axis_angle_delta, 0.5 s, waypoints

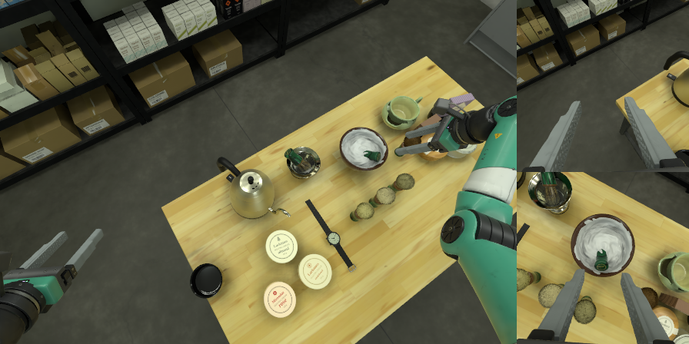R 364 -519 213, 37 14 -92, 48 -88 6, 49. L 457 263 313, 66 -25 -71, -36 -93 0, 58. Base. Head -26 69. Camera 250 -24 818, 33 -16 -93, -44 -90 0

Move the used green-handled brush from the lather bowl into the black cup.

right position: 0.4 0.1 -7.8; rotation: 0.72 0.56 -0.41 0.6
left position: 0.0 0.0 -7.4
base: 0.0 0.0 0.0
head: 0.1 0.0
